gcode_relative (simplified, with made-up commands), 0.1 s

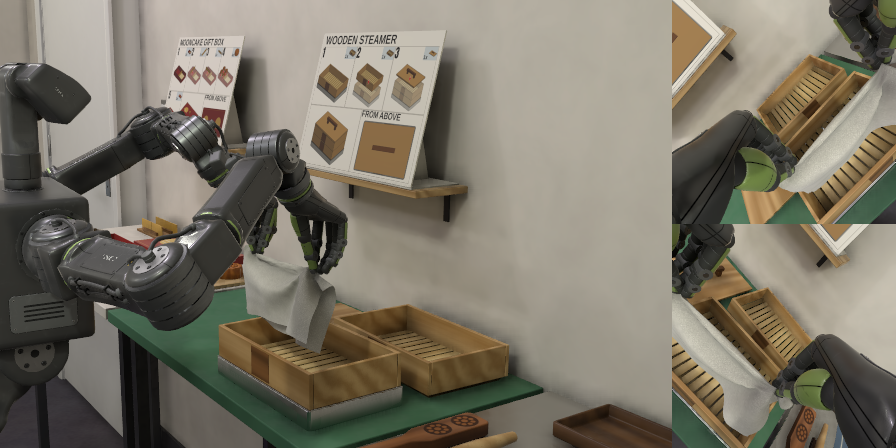R 406 -342 254, 1 0 -100, 94 35 1, 0, tips 12 47 124, 20 52 126, 3 52 126, -12 47 122, -27 49 109. L 387 -165 252, 0 1 -100, -99 17 0, 0, tips 14 -43 124, 21 -50 126, 3 -50 127, -13 -47 122, -27 -49 109. Base. Camera -255 -1574 597, 49 85 -19, 87 -50 0

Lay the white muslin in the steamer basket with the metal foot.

G4 P0
